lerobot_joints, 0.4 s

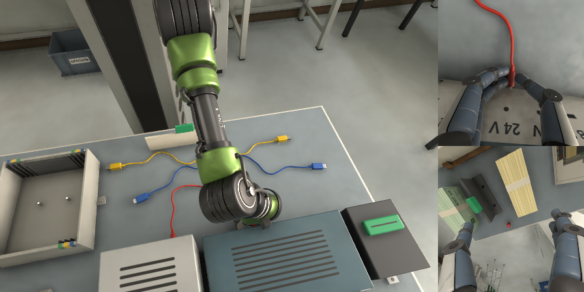R joints 24 43 37 -17 -116 -26, 569 -471 986, 0 0 -100, 100 0 0, 126, tips 0 -75 146, 12 74 147, -12 74 147. L joints 19 7 67 -41 -77 -79, 434 418 838, 0 0 -100, -33 94 0, 9, tips 0 15 146, 12 -12 147, -12 -11 147. Torso joints 822. Base. Camera 605 346 1456, -53 -4 -85, -7 100 0
{"right_j1.pos": 24.2, "right_j2.pos": 42.6, "right_j3.pos": 36.6, "right_j4.pos": -16.9, "right_j5.pos": -115.6, "right_j6.pos": -26.5, "right_grip.pos": 100, "right_thumb_x.pos": 0.0, "right_thumb_y.pos": -74.8, "right_thumb_z.pos": 145.6, "right_index_x.pos": 11.5, "right_index_y.pos": 73.6, "right_index_z.pos": 146.7, "right_middle_x.pos": -11.5, "right_middle_y.pos": 73.6, "right_middle_z.pos": 146.7, "left_j1.pos": 19.2, "left_j2.pos": 6.6, "left_j3.pos": 66.8, "left_j4.pos": -41.3, "left_j5.pos": -77.4, "left_j6.pos": -78.9, "left_grip.pos": 7, "left_thumb_x.pos": 0.0, "left_thumb_y.pos": 14.9, "left_thumb_z.pos": 145.6, "left_index_x.pos": 11.5, "left_index_y.pos": -11.6, "left_index_z.pos": 146.8, "left_middle_x.pos": -11.5, "left_middle_y.pos": -11.3, "left_middle_z.pos": 146.8, "t1.pos": 821.5, "forward.pos": 0.0, "left.pos": 0.0, "turn_left.pos": 0.0}

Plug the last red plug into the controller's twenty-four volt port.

{"right_j1.pos": 24.2, "right_j2.pos": 42.4, "right_j3.pos": 37.0, "right_j4.pos": -16.9, "right_j5.pos": -115.8, "right_j6.pos": -26.6, "right_grip.pos": 100, "right_thumb_x.pos": 0.0, "right_thumb_y.pos": -74.8, "right_thumb_z.pos": 145.6, "right_index_x.pos": 11.5, "right_index_y.pos": 73.6, "right_index_z.pos": 146.8, "right_middle_x.pos": -11.5, "right_middle_y.pos": 73.6, "right_middle_z.pos": 146.8, "left_j1.pos": 19.6, "left_j2.pos": -0.7, "left_j3.pos": 84.4, "left_j4.pos": -40.1, "left_j5.pos": -83.8, "left_j6.pos": -88.3, "left_grip.pos": 0, "left_thumb_x.pos": 0.0, "left_thumb_y.pos": -7.1, "left_thumb_z.pos": 134.5, "left_index_x.pos": 11.5, "left_index_y.pos": 3.5, "left_index_z.pos": 139.7, "left_middle_x.pos": -11.5, "left_middle_y.pos": 4.8, "left_middle_z.pos": 138.8, "t1.pos": 821.5, "forward.pos": 0.2, "left.pos": 0.1, "turn_left.pos": 0.0}
